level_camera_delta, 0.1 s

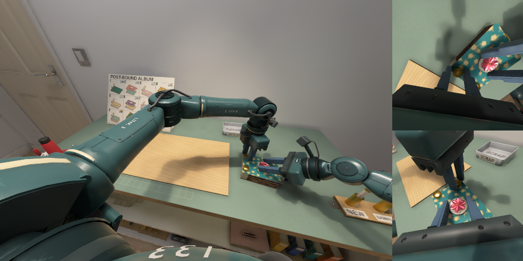R 258 394 323, -60 56 56, 68 -1 74, 40. L 211 396 376, 0 100 -1, 18 -1 -98, 30. Base. Head 29 36. Camera 452, 0 59 81, 100 0 0

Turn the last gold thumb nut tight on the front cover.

R500500500500500500490 L500500500501447500500 B500500500
